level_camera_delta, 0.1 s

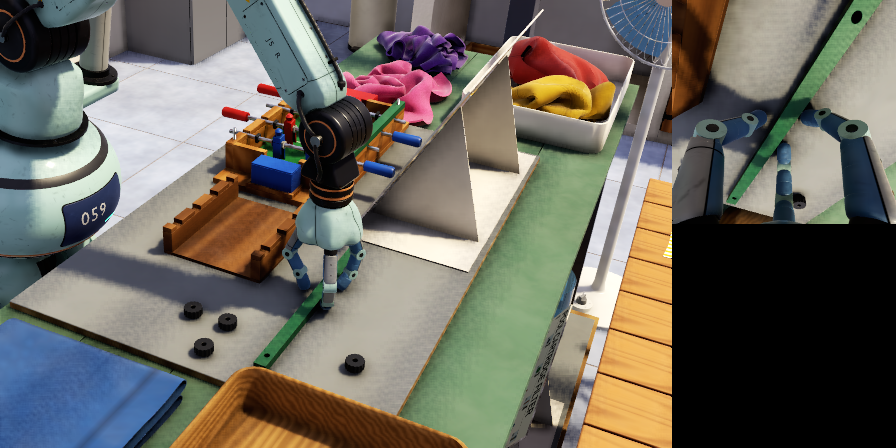R 27 697 973, 0 100 1, 91 1 -42, 45, tips 0 -31 147, 27 15 147, -26 15 147. Base. Camera 726, 3 52 85, 100 -6 0

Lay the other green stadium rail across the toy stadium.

R500500500500500500492t500505502i496498501m504498501
